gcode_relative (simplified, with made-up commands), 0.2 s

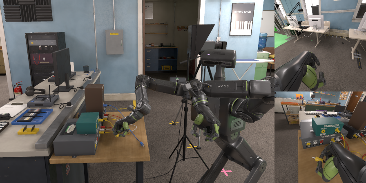R 580 -207 917, 45 21 -87, 41 -91 -1, 1, tips 18 35 106, 19 56 108, 7 45 62, -10 43 56, -22 42 51. L 492 331 1106, 51 12 -85, 24 -97 1, 12, tips 17 -27 106, 18 -66 108, 6 -43 74, -10 -40 66, -21 -39 59. Base. Camera 1103 895 1516, -49 -83 -26, -86 51 -1

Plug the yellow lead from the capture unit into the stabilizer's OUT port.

T1 G91 G1 X1.7 Y-13.4 Z9.8 A-0.3 B0.6 C-8.1 S0.0
T2 G91 G1 X0.0 Y0.0 Z0.0 A0.0 B0.0 C0.0 S11.9
